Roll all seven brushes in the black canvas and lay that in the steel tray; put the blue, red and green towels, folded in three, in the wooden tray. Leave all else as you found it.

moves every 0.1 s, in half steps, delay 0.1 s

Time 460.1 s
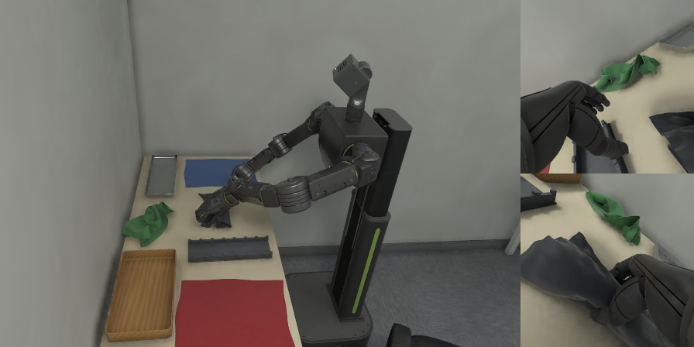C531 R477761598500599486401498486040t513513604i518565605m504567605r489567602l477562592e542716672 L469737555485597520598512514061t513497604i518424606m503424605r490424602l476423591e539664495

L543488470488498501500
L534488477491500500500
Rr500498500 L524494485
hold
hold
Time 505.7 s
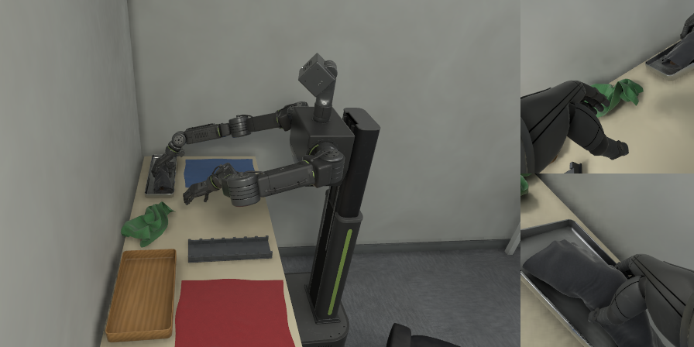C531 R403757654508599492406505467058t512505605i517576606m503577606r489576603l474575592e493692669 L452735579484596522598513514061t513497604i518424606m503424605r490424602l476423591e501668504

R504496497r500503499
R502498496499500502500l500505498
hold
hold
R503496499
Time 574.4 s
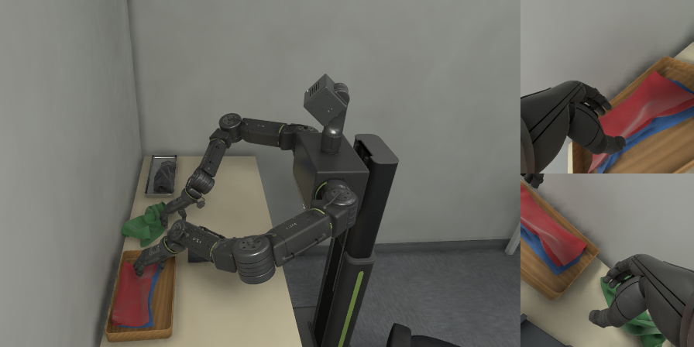C531 R438734536496600494402495482045t513511604i518568605m504568605r489568602l477570592e486667612 L430733478491599504599509510045t513489604i517432605m503432605r489431602l477430592e510668429

B500499499
B501491491
B502477477
L501498507 B503462463
B504452453
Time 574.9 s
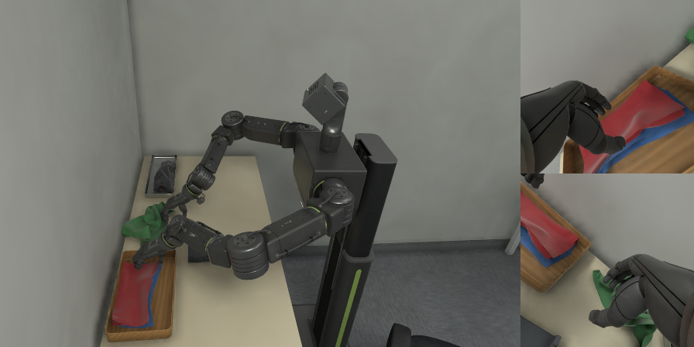C531 R437734547496600495401495486045t513511604i518568605m504568605r489568602l477570592e487667619 L427733490491599505599509506045t513489604i517432605m503432605r489431602l477430592e506668435

B504448449
B503451451
B503460460
B502474474
hold
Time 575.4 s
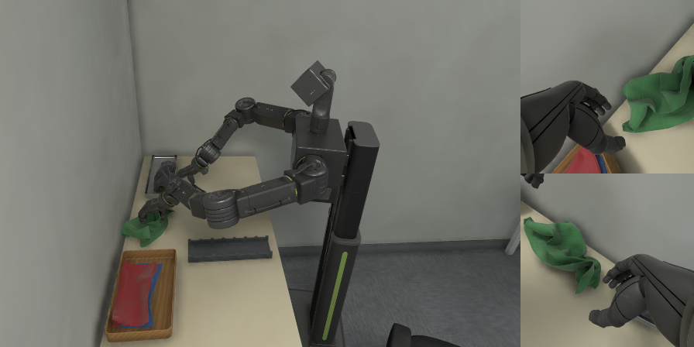C531 R438734599495600494400495503045t513511604i518568605m504568605r489568602l477570592e500667659 L418733544492600505599509489045t513489604i517432605m503432605r489431602l477430592e486668474

R501498489502500501500
hold
hold
L503498508500502500500
L503498508
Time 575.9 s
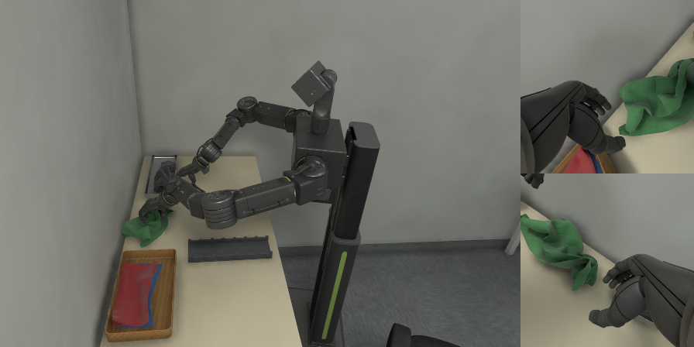C531 R438734598494600495400495504045t513511604i518568605m504568605r489568602l477570592e501667663 L418733544492599506599509488045t513489604i517432605m503432605r489431602l477430592e485668478

hold
hold
R503498499t500501500i500499500m500499500r500499500l500499500 L503498499t500499500i500501500r500501500l500501500
R502498514t500505500i500495500m500495500r500495500l500495500 L508500515500498500500t500495500i500505500m500505500r500505500l500505500
R498498533l500495500 L512502533l500505500
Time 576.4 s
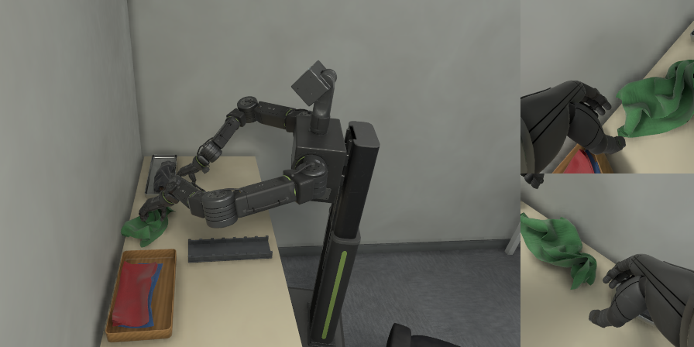C531 R438734599494600495400495504044t513511604i518567605m504568605r490568602l477569592e502667663 L418733545492599506599509487044t513489604i517432605m503433605r489432602l477431592e485668478

R497500553497500501500t500505500i500495500m500495500r500495500l500495500 L520504553499496502500t500495500i500505500r500505500l500505500
R494500567t500504500i500496500m500495500r500495500l500495500 L524504567499494502500t500496500i500504500m500504500r500505500l500505500
R495500574t500504500i500496500m500495500 L527504573501492503500i500504500m500504500r500505500
R494498576498500499500t500501500i499500500m500499500e532490535 L528504576502492501500t500497500i500503500r500503500e481512562
R495498574t500508498i500496499m500498499l500499500e531488532 L528506576502494501500t500495500i500502500m500501500e483510563
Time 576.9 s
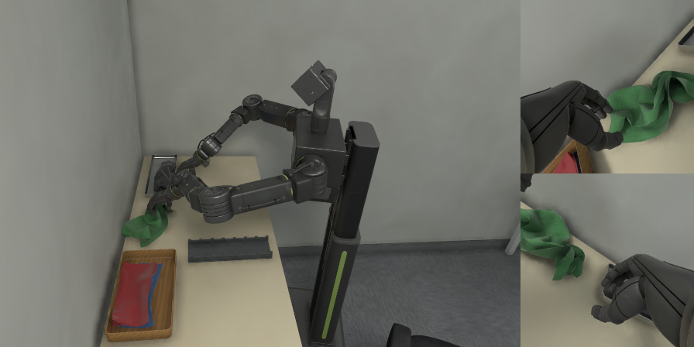C531 R437734612494600493400495504029t513518605i518560605m504559605r490560602l477562592e507667670 L422734558491599506599510492030t513482604i517440605m503440605r489440602l477439592e482671486

R493498573497500501500t500502500i500499500m500499500e530490529 L528508576500494500500t499500500m500501500e484512569
R492500571t500506499i500498500m500498500 L525512572499494502500t500496499i500502500e488516566
R492500568497500501500t501513497i500494499m500496499 L524516571499494502500t501487497i500507499m500504500e492520568
R493504562t500498500i500500501m499500500 L520524565502494501500t500497500i500501500m501500500e495524565
R494504555m500501500 L518532561502496501500t499504501i500498500m500499500e498526564
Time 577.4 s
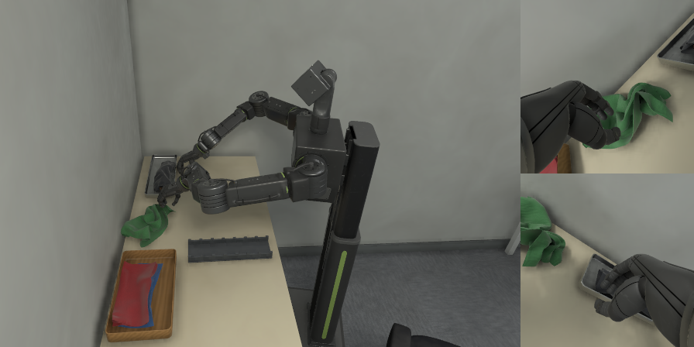C531 R434735628494599491400495504015t513529603i518555604m504556605r490559602l477561592e514665676 L427737574490599505599510496017t513473603i517445605m503443605r489441602l477439592e479673500

R493506548500500500500i500503501 L517538554502496501500
R493506544t500496501 L516542551
R492506541498500499500 L513544548500496500500
R494506537 L513544545
R494506529 L507542533
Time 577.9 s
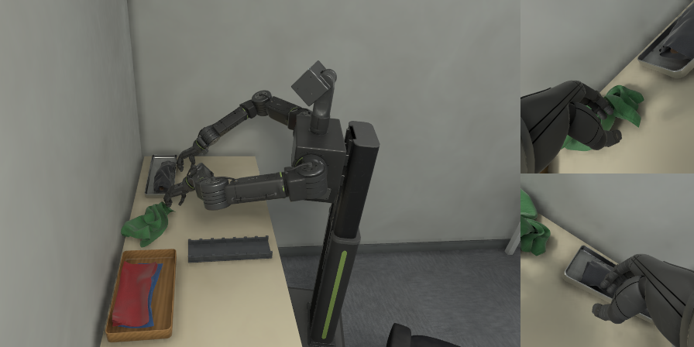C531 R432736639495599490400495504026t513520604i518558606m504558605r490559602l477561592e518665679 L430746587490599505599510500026t512480604i517442605m503441605r489441602l477439592e479680513

R497504519499500502500 L504540522
R500504509 L500536509
R500502504 L499534502
R502502501 L496530500
R502502501 L496528498
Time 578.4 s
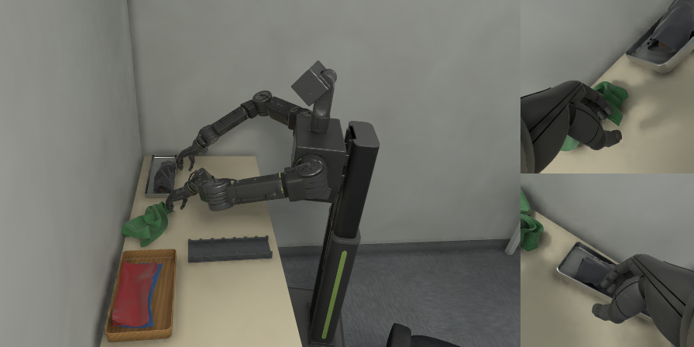C531 R431738643494599490400495504026t513520604i518558606m504558605r490559602l477561592e519666680 L430755591490599505599510500026t512480604i517442605m503441605r489441602l477439592e481686521

L495524497e505508516
L495520497
L492516498
L496514500
L496508498
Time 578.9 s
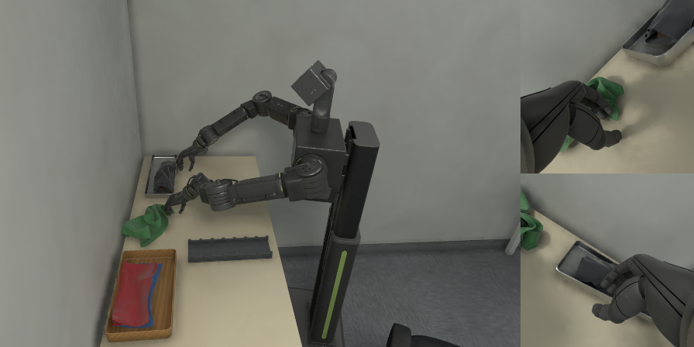C531 R431738643494599490400495504026t513520604i518558606m504558605r490559602l477561592e519666680 L428760591490599505599510500026t512480604i517442605m503441605r489441602l477439592e482688523

L499504497
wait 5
R502498496 Lt501500500
hold
hold
Lt501499501
hold
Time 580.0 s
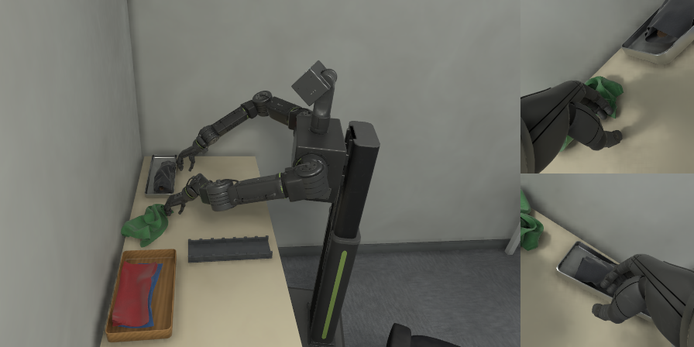C531 R431738643494599490400495504026t513520604i518558606m504558605r490559602l477561592e519666680 L428761591490599505599510500026t513480605i517442605m503441605r489441602l477439592e483689524

hold
L503496499
L502490501500502500500
L501482503500504500500
R502498496 L499480502499506502500t500500499
L498482504501506503500
L495488506502506501500
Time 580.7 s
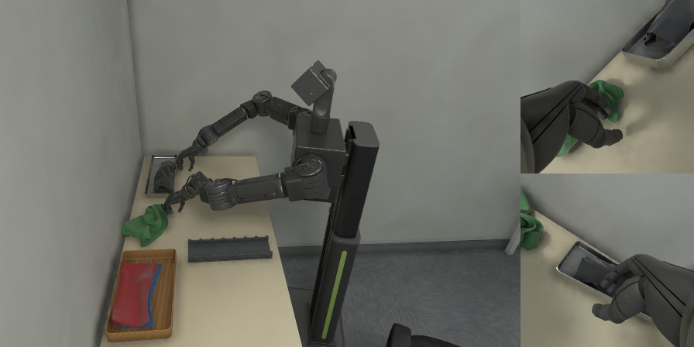C531 R431738643494599490400495504026t513520604i518558606m504558605r490559602l477561592e519666680 L427758592490599505599510497025t513479605i517442605m503441605r489441602l477439592e482688523

L491496509500506500500t499501500
L491504509500506500500
L495510504
L500514500
L502514496
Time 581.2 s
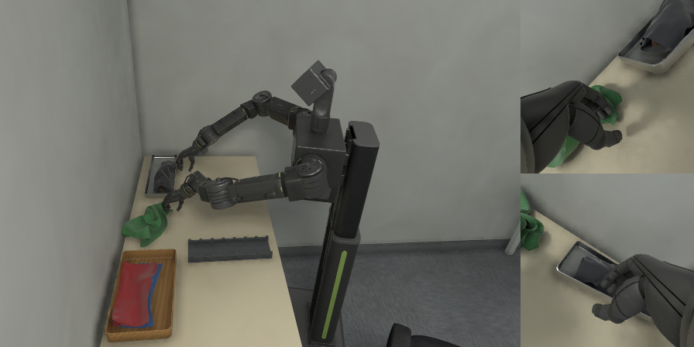C531 R431738643494599490400495504026t513520604i518558606m504558605r490559602l477561592e519666680 L426759594490599506599510493026t513480604i517442605m503441605r489441602l477439592e483688525

L502514496
L502510496
hold
hold
hold
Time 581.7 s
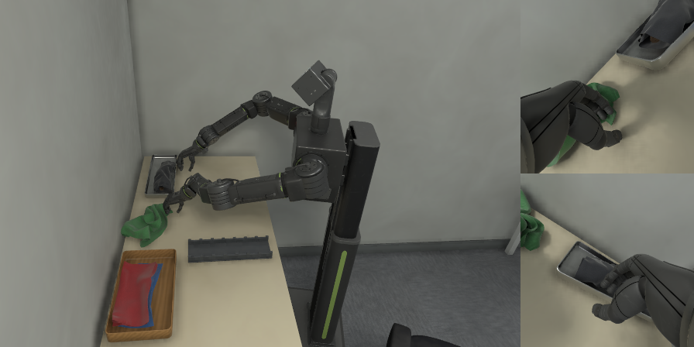C531 R431738643494599490400495504026t513520604i518558606m504558605r490559602l477561592e519666680 L426761593490599506599510493026t512480604i517442605m503441605r489441602l477439592e483689526

Lt500498500i500501500m500502500r500503500l500503500
Lt500496500i500504500m500504500r500505500l500505500
Lr500505500l500505500
Lt500496500i500504500m500504500r500505500l500505500
Lt500496500i500504500m500504500r500505500l500505500
Lt500496500i500504500m500504500r500505500l500505500
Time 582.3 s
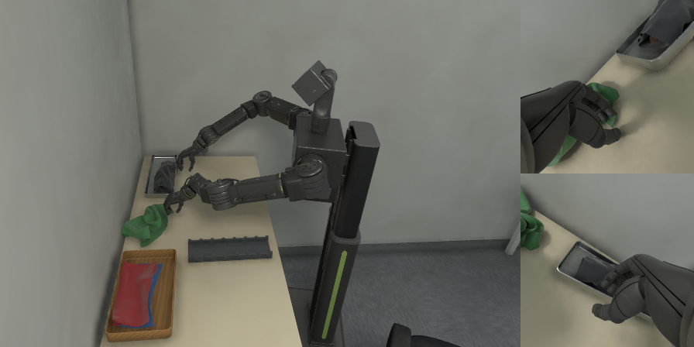C531 R431738643494599490400495504026t513520604i518558606m504558605r490559602l477561592e518666680 L426761594490599506599510493018t513477604i517446605m503446605r489447602l477445592e483689526

Lt500496500i500504500m500504500r500506500l500505500
Lt500495500i500504500m500504500r500506500l500505500
Lt500495500i500504500m500504500r500506500l500505500
Lt500495500i500504500m500504500r500506500l500505500
Lt500495500i500504500m500504500r500506500l500505500
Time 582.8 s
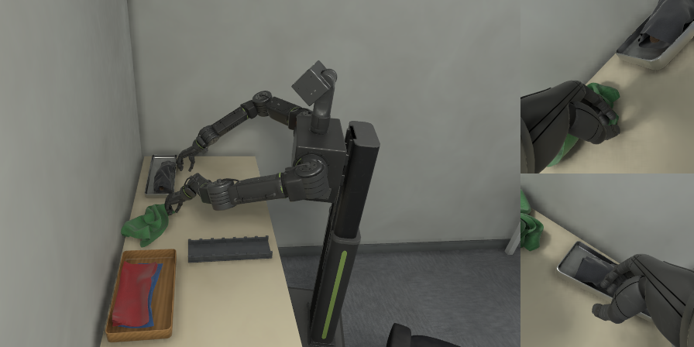C531 R431738643494599490400495504026t513520604i518558606m504558605r490559602l477561592e518666680 L426761594490599506599510493007t513471605i517452605m503452605r489456603l476453592e483689526

Lt500495500i500505500m500504500r500505500l500505500
Lt499494500i500505500m500505500l501505500
Lt499494500i500505499m500505500
Lt499492499i500505498m500506499
Lt499492498i500502499m501502499
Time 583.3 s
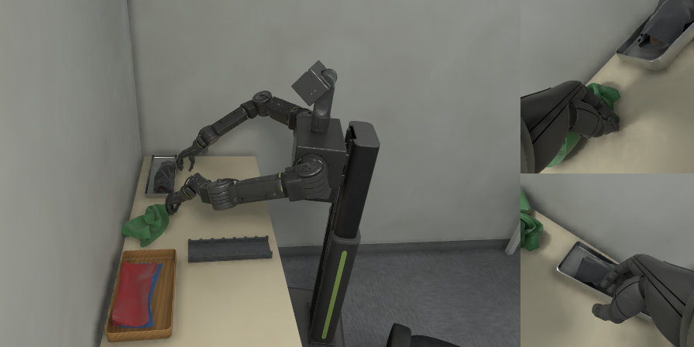C531 R431738643494599490400495504026t513520604i518558606m504558605r490559602l477561592e518666680 L426761594490599506599511493000t513468606i517458605m503456606r489462603l477460592e483689526

Lt500485495i500506498m501504498
Lt501476489i499511495m501507496
Lt503473486i498515493m501507496
hold
hold
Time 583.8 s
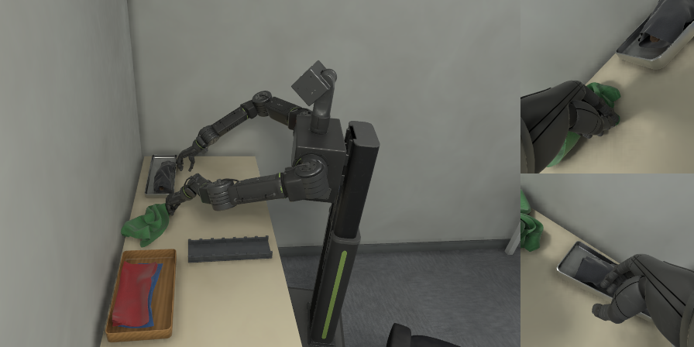C531 R431738643494599490400495504026t513520604i518558606m504558605r490559602l477561592e518666680 L426761593490599506599511493000t512459603i519458605m504460604r489462603l477461592e483690526

L504498497t503479489
L506490497
L509482496
L513474493
L515470492
L514470491
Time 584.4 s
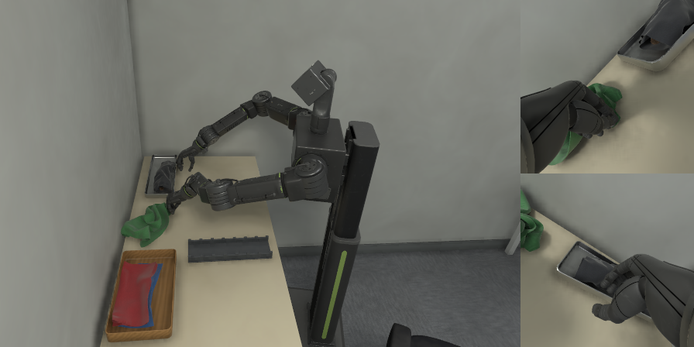C531 R431738643494599490400495504026t513520604i518558606m504558605r490559602l477561592e519666680 L427759593490599506599511493000t512459603i519458605m505459604r489462603l477461592e483688524

L510474494e492482489
L507482495t502485493i498511496m499504498r500497500l500498500
Lt501492496i499507498m498502500r500496500l500496500
Lt500500499i499503499m498500501
Lt499505500i499499500m499498501
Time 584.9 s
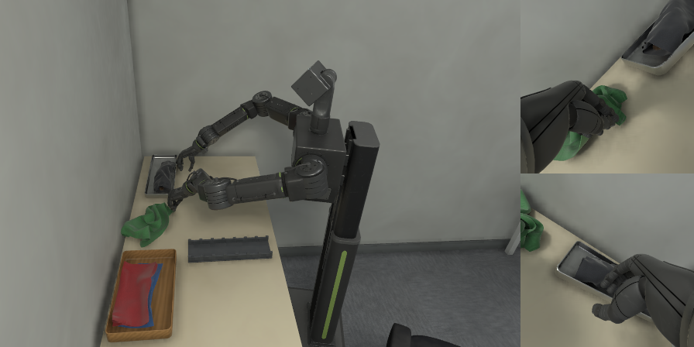C531 R431738643494599490400495504026t513520604i518558606m504558605r490559602l477561592e519666680 L429754592490599506599511493000t512459603i520458606m503459605r489460602l477459592e481685521

hold
Lt500500499m500499500
Lt501497499i500501500
Lt501495499
L502500496m501501500
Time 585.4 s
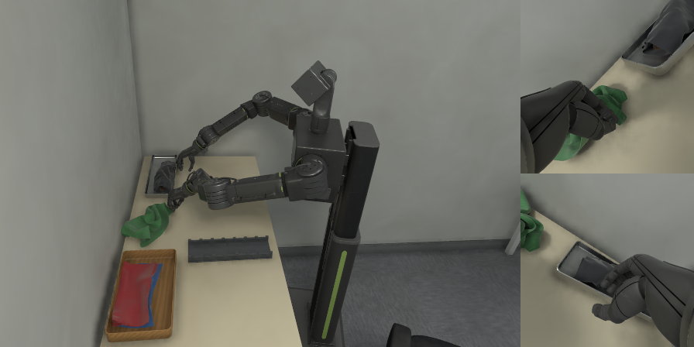C531 R431738643494599490400495504026t513520604i518558606m504558605r490559602l477561592e519666680 L429754592490599506599510493000t511464603i519459605m502458605r489458603l477457592e481685521

Lt501497499
Lt501498499i499500500
hold
Li500501500m500502499
Lt501496499i500502499
L501500498t501498499i501500500m500500499r500498500l499498500
L498502499501500498500t500507500i500492501m500493500r500492500l499494500
L498504499t500517501i500485502m500483502r500485501l499485500
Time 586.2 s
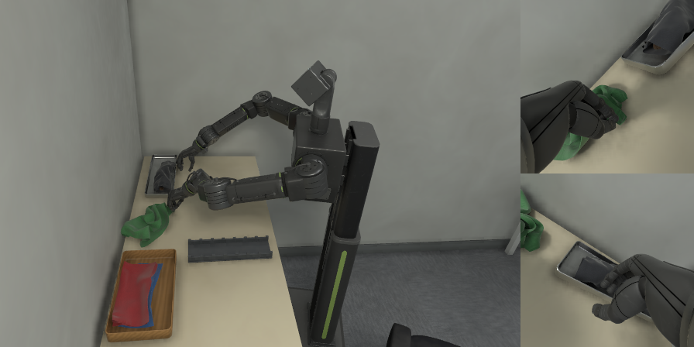C531 R431738643494599490400495504026t513520604i518558606m504558605r490559602l477561592e519666680 L428755592490599506599510493000t511463603i520457606m503457605r489457603l477456592e481685521

L496504498500500496500t500519501i500482501m500484500r500483500l500485500
L496506498i499488499m500489499r500489499
L496506498499500497500t501506500l501494500
L498506499499500497500i498499499
L498506499
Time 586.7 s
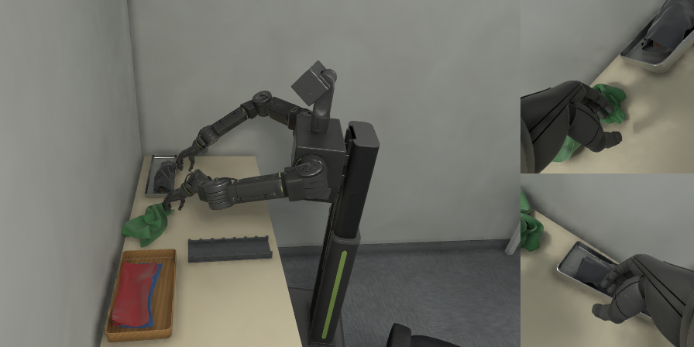C531 R431738643494599490400495504026t513520604i518558606m504558605r490559602l477561592e519666680 L427756592492600506599508493030t512482604i519439606m503440605r489440602l477439592e481686522

L496506500500500496500l500499500
L496508500500500496500
L494508499500500496500
L492510498500500496500
L490512497500500496500
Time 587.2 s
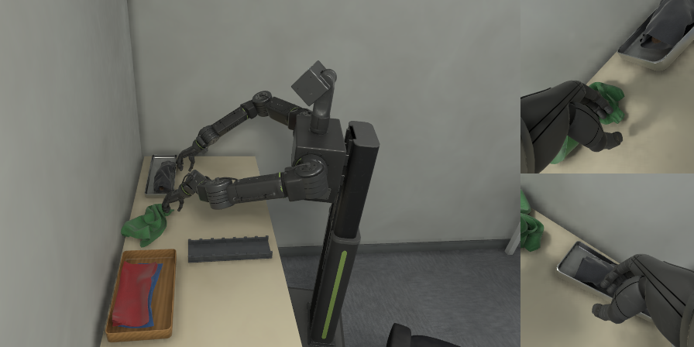C531 R431738643494599490400495504026t513520604i518558606m504558605r490559602l477561592e519666680 L426758592496600505600504493030t512482604i517440606m503440605r489439602l477437592e482687524

L492514498500500496500
L494512499
L496512500m501500500
L496510498
hold
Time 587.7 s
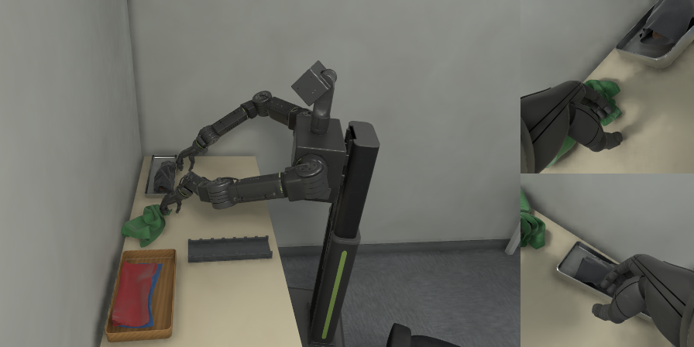C531 R431738643494599490400495504026t513520604i518558606m504558605r490559602l477561592e519666680 L424761593498600505600502493030t512482604i517440605m503440605r489439602l477437592e483689527

Li501498500
Lm500499501
Lm500498501
Li500497500
L504506497499500502500t500496501i500503501m500504501r500504500l500504500
L504506497501500507500
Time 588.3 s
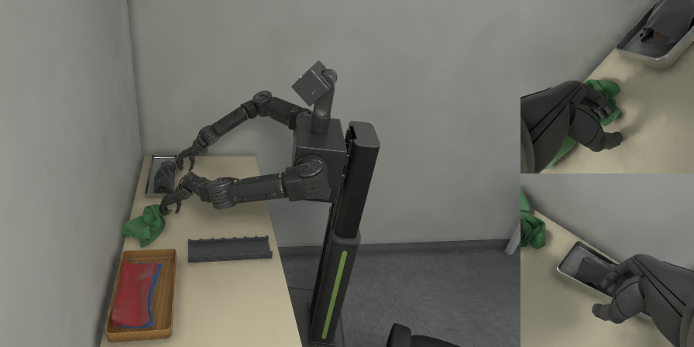C531 R431738643494599490400495504026t513520604i518558606m504558605r490559602l477561592e518666680 L424761592498600505600503493029t512482604i518441605m504441605r489440602l477438592e483689527

L505506498502500510500t500495500i500504500m500504500r500505500l500504500
Lt500494500i500506500m500505500r500505500l500505500
Lt501494500i500506500m500505500r500504500l500505500
Li500505500m500505500r500505500l500506500
Lt501493500i500506500m500505500r500505500l500506500
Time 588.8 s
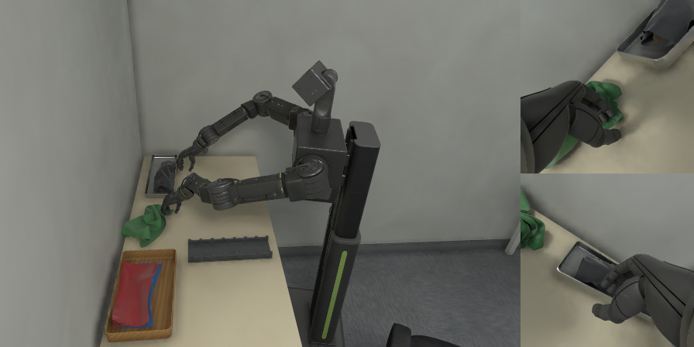C531 R432738643494599490400494504026t513520604i518558606m504558605r490559602l477561592e518666680 L424761593493600506600507493017t511478605i518448606m504448605r489447602l477445592e483689526

Lt501492500i500506500m500505500r500505500l500506500
Lt501492499i500506500m500505500r500505500l500506500
Lt501491499i500507499m500505500r500505500l501506500
Lt500492499i500507499m500505500r500505500l501506500
Lt500494500i500506498m500505500r500505500l500506499
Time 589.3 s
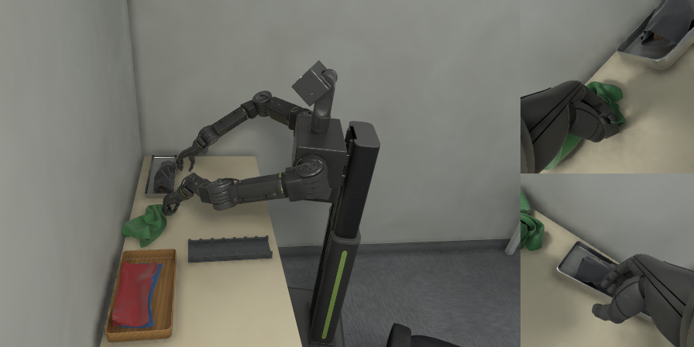C531 R431738643494599490400495504026t513520604i518558606m504558605r490559602l477561592e518666680 L424761593493600506600507493002t513470605i518456606m504456605r489455602l477455592e483689526

Lt500493500i500501500m500505500r500505500
Lt500493498i499503499m500502499r500505500
Lt501483494i498510496m500505498
Lt503474488i498515493m500507496
Lt504471486i498517492m500507497
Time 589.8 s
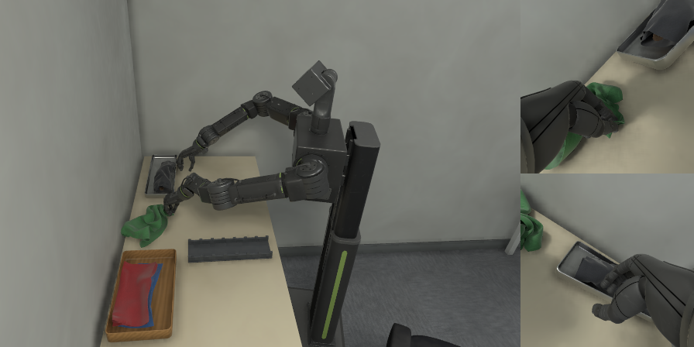C531 R432738643494599490400494504026t513520604i518558606m504558605r490559602l477561592e518666680 L424761593493600506600507493000t512467605i517459605m504461605r489462602l476460591e483689526

hold
hold
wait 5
L505494496
L508484493499500502500
L514472491500500504500
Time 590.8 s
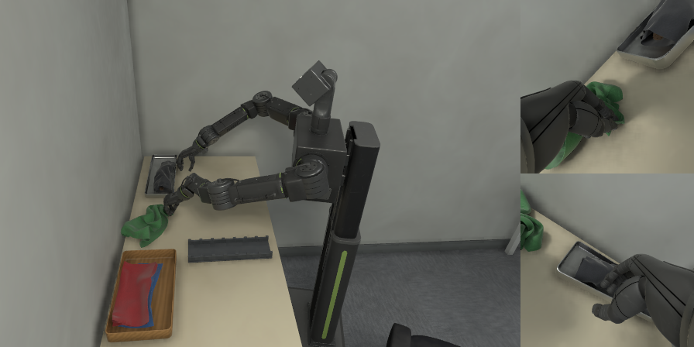C531 R431738643494599490400495504026t513520604i518558606m504558605r490559602l477561592e518666680 L424761593493600506600507493000t513464605i519459605m503464604r489462602l476460591e483689526

L517464493
L518464491500500504500
L514468494501500503500
L509480496501500503500
hold
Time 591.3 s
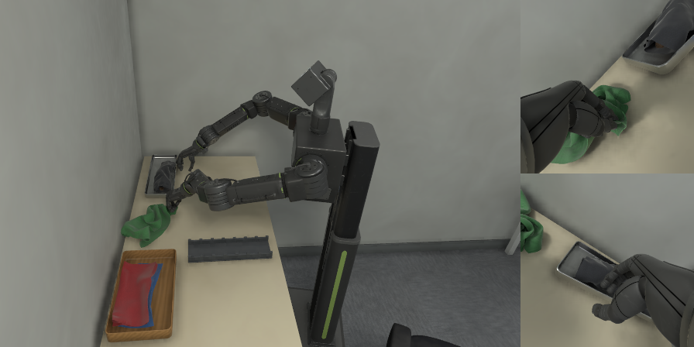C531 R431738643494599490400495504026t513520604i518558606m504558605r490559602l477561592e519666680 L427755591490599506599510493000t513464604i519459605m503464604r489462602l476460591e481686521

hold
L502498496
hold
Rt500499500i500502500m500502500r500501500l500501500
R501500489t500497500i500503500m500504500r500503500l500503500 L507494488
R500504479503500499500 L515488476500498500500
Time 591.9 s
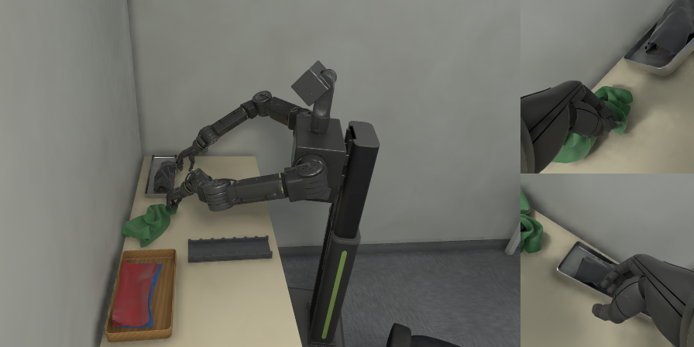C531 R431738643494599490400495504026t513520604i518559606m504559605r490560602l477561592e519666680 L427754591490599506599511493000t513464604i519459605m503464604r489462602l476460591e481686520

R500506466 L521480459500496500500
R498508456504500500500 L527474449
R496510451504500500500e470508475 L530474443500496500500
R497512449e468504474 L530476443500496500500
R496512448504498500500e467508472 L530480443500496500500
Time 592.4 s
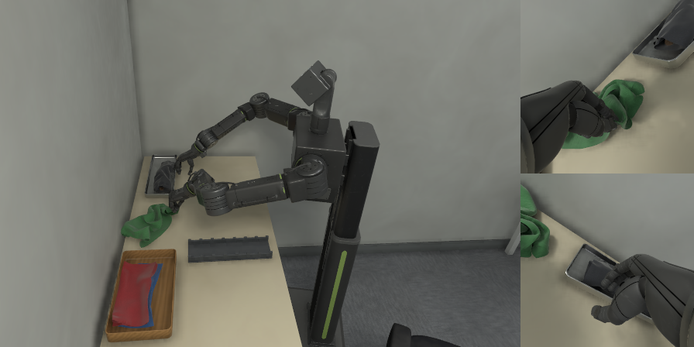C531 R431740636495600492400495503032t513517604i518561606m504562605r490562602l477564592e515667677 L431750583489599506599511495000t513464604i519459605m503464604r489462602l476460591e480683510

R495512445e471510473 L528484442501496498500
R493510444 L525488443501496498500
R493512444502498501500 L523492444e505488451
R494512443 L523494444498496499500
R494512443502496501500 L523496444
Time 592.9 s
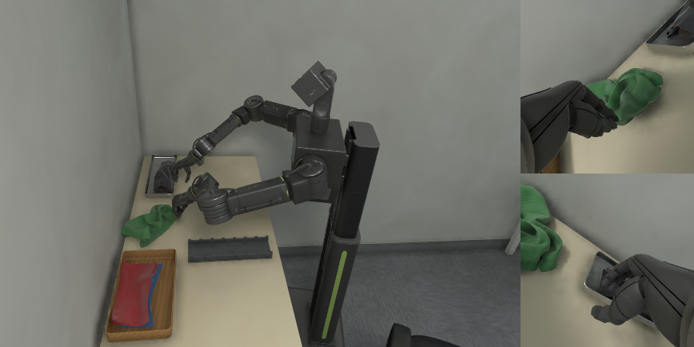C531 R429743625495600494400495502032t513517604i518561606m504562605r490562602l477564592e509669671 L437747571489599506599511498000t513463604i519459605m503464604r489462602l476460591e481681497

R494510447 L520496449500496500500
R494508456 L517496455
R497506471502498501500 L513498471
L507498486
hold
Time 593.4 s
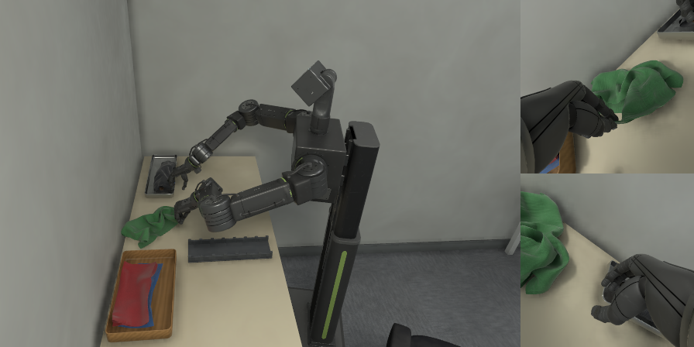C531 R427745614495600495400495500032t513517604i518561606m504562605r490562602l477564592e503672665 L441746560489599506599511500000t513463604i519459605m503464604r489462602l476460591e483680487

L503498499
hold
hold
hold
R504508484500502500500t500501500i500499500r500498500l500498500 L501500498500504500500
R505518469501504498500t500506499i500496499m500499500 L503500499500510500500
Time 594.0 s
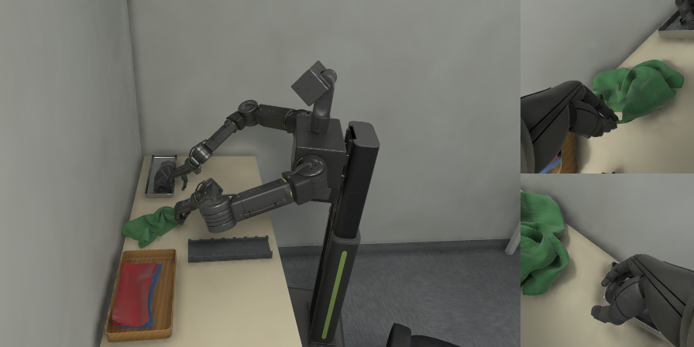C531 R427746614495600495400495500032t513517604i518561606m504562605r490562602l477564592e503672664 L441746560489599506599511500000t513463604i519459605m503464604r489462602l476460591e483680486

R509526453502506496500t500502500i500498500m500498500 L501498498500516500500
R509530444502508496500t500504500i500497500m500499500 L501498498500520500500
R510528438504508497500t501510498i500495499m500497499e473522452 L501498498500520500500e501486489
R510524438504506497500t500499500i500501500m500499500e474518450 L503498499500520500500
R510518438504504497500e476514451 L503498499500518500500
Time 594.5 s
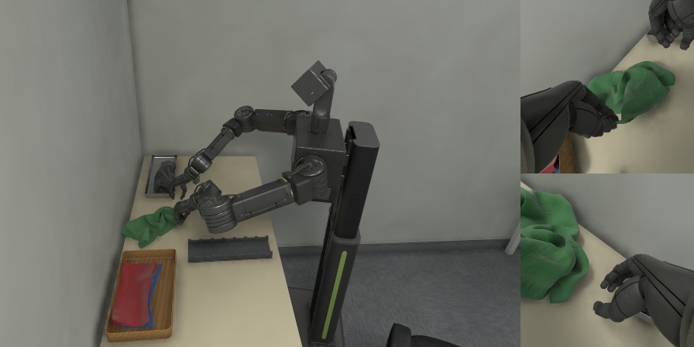C531 R429752603497600497400497505020t513525603i518556605m504560604r490560602l477562592e499677657 L441746560490599507599510487000t512463604i519459605m503464604r489462602l476460591e484678484

R508514441e478514452 L503498499500518500500
R508516455503502499500 L501500498500514500500
R507522470
R506528485 L502498501500504500500
R505528494
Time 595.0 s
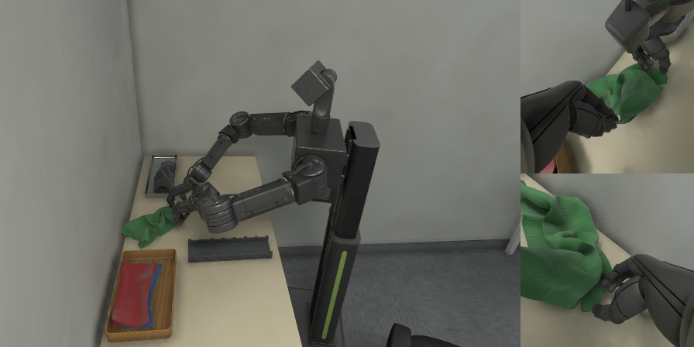C531 R430756592498600499400498507027t513520604i518559605m504560605r490560602l477562592e495680648 L441746560491599508597510477000t512463604i519459605m503464604r489462602l476460591e484676482

R505528498 L502498501
R504526500
R504516500
hold
hold
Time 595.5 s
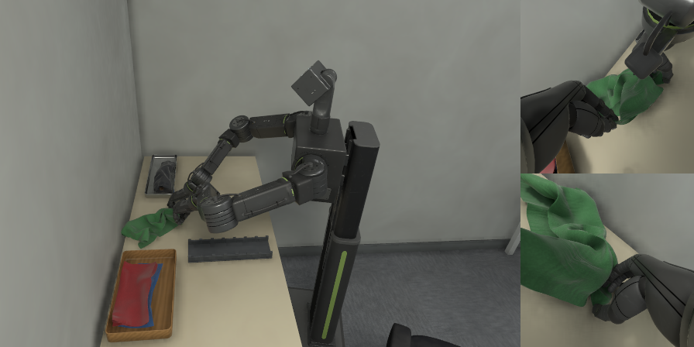C531 R431761592498600499400498507027t513520604i518559605m504560605r490560602l477562592e495684646 L441746560491599508597510476000t512463604i519459605m503464604r489462602l476460591e484676482

hold
Rm500500501
R503502499
L502498501
L501498503
Rm499501501
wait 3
Rt500502500i500497500m500498501r500496500l500497500
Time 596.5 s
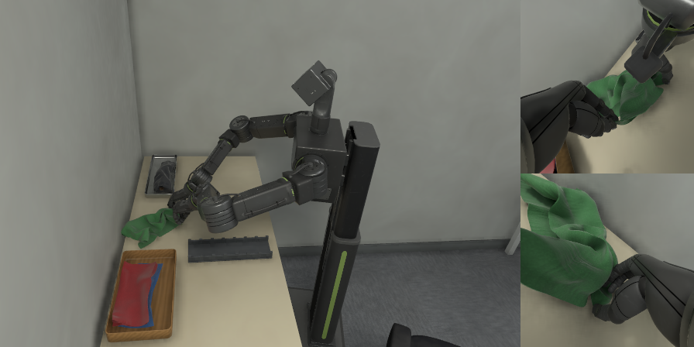C531 R431761592497600499400498506027t513520604i518560605m503559605r490560602l477562592e495684646 L441746560491599508597510476000t512463604i519459605m503464604r489462602l476460591e484676482

Rt500504501i500495500m501496501r500494500l500495500
Ri500495500m501495500r500494500l500495500
Rt500504500i500494500m500495500r500494500l500495500
Rt500505500i500494500m500495500r500494500l500495500
Rt500506500i500494500r500494500l500495500
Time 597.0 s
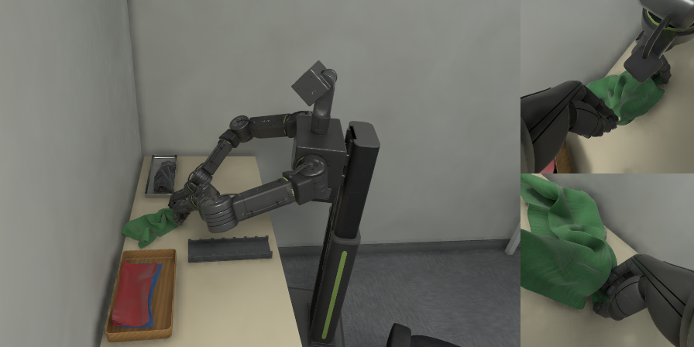C531 R431761592498600499400498506017t513523605i518553606m503553605r490553603l477556592e495684646 L441746560491599508597510476000t512463604i519459605m503464604r489462602l476460591e484676482

Rt500506500i500494500m500496501r500494500l500495500
Rt500507500i500494500m500496501r500494500l500495500
Rt500507499i500493499m500496500r500494499l500495500
Rt500507499i500493499m500495500r500494499l500495500
Rt500507499i500494498m500496500r500494500l500495500
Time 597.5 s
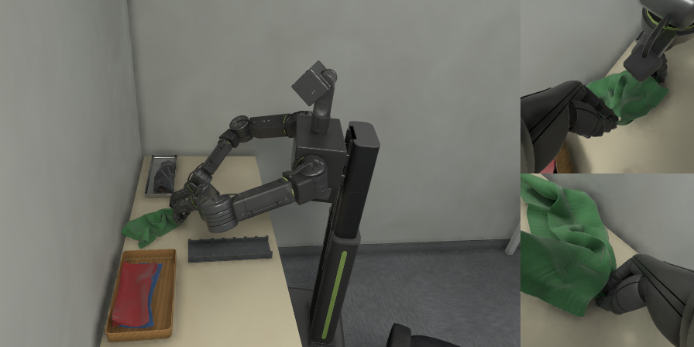C531 R431761592498600499400498506002t513531605i518545606m503546605r489543602l477548592e495684646 L441746560491599508597510476000t512463604i519459605m503464604r489462602l476460591e484676482

Ri500494498m500496500l500495500
Rt500502499i500498499m500495500l500495500
Rt500505499m500499500l500496500
Rt501517494i498492497m500497498
Rt503528488i498487495m501495497
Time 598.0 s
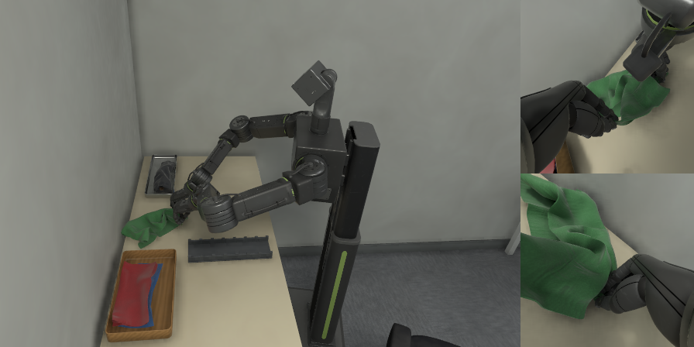C531 R431761592498600499400498506000t513530606i518544606m503543605r489538602l477541592e495684646 L441746560491599508597510476000t512463604i519459605m503464604r489462602l476460591e484676482

Rt504534483i498483492m501493496
hold
Rm500492496
Ri498482492
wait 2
R503502504
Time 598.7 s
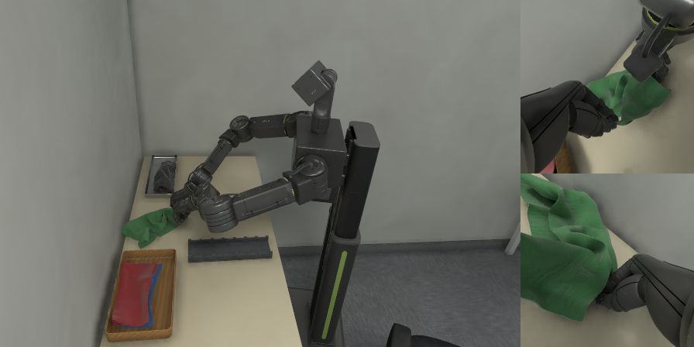C531 R431761592498600499400498506000t512533605i518544606m503544605r489538602l477540592e495684646 L441746560491599508597510476000t512463604i519459605m503464604r489462602l476460591e484676482

R503492508
R502480513501502503500
R502468517500500504500m501491496
R505460521499500506500i498481491
R505458525501500507500e507474529
